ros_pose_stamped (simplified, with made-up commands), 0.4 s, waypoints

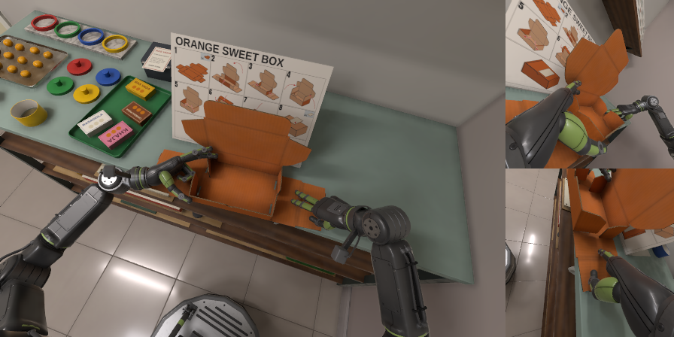R 553 -100 864, -5 -17 -98, 36 91 -17, 61, tips 24 75 101, 27 144 97, -1 158 96, -10 37 59, -21 38 54. L 470 244 922, 2 -99 -13, -98 1 -20, 96, tips 17 2 124, 27 -143 97, 5 -138 116, -10 -37 59, -21 -38 54. Base. Camera 299 23 1510, 43 18 -89, 49 -87 6
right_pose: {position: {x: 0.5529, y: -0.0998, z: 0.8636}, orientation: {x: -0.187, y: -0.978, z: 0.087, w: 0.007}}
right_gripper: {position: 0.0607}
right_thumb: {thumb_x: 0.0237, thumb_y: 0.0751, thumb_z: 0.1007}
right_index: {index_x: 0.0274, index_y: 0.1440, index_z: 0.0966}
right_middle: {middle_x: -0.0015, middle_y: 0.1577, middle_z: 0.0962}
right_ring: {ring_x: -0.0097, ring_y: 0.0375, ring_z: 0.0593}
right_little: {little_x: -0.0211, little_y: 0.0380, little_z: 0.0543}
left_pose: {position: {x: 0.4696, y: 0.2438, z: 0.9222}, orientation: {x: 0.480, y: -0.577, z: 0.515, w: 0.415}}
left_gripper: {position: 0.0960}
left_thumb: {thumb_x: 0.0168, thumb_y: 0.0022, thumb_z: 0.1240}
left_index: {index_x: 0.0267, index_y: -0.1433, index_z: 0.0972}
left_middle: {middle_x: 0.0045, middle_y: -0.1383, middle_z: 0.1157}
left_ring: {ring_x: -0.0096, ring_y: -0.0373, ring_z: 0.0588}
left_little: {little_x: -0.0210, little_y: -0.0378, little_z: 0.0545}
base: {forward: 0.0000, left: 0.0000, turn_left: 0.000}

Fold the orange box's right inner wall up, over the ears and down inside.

right_pose: {position: {x: 0.5529, y: -0.0998, z: 0.8616}, orientation: {x: -0.186, y: -0.978, z: 0.088, w: 0.007}}
right_gripper: {position: 0.0602}
right_thumb: {thumb_x: 0.0237, thumb_y: 0.0762, thumb_z: 0.1009}
right_index: {index_x: 0.0264, index_y: 0.1433, index_z: 0.0962}
right_middle: {middle_x: 0.0144, middle_y: 0.1586, middle_z: 0.0951}
right_ring: {ring_x: -0.0099, ring_y: 0.0380, ring_z: 0.0594}
right_little: {little_x: -0.0207, little_y: 0.0382, little_z: 0.0546}
left_pose: {position: {x: 0.4713, y: 0.2448, z: 0.9202}, orientation: {x: 0.480, y: -0.577, z: 0.515, w: 0.415}}
left_thumb: {thumb_x: 0.0157, thumb_y: -0.0006, thumb_z: 0.1250}
left_index: {index_x: 0.0270, index_y: -0.1432, index_z: 0.0969}
left_middle: {middle_x: -0.0105, middle_y: -0.1306, middle_z: 0.1204}
left_ring: {ring_x: -0.0097, ring_y: -0.0372, ring_z: 0.0584}
left_little: {little_x: -0.0205, little_y: -0.0379, little_z: 0.0547}
base: {forward: -0.0001, left: -0.0001, turn_left: 0.000}
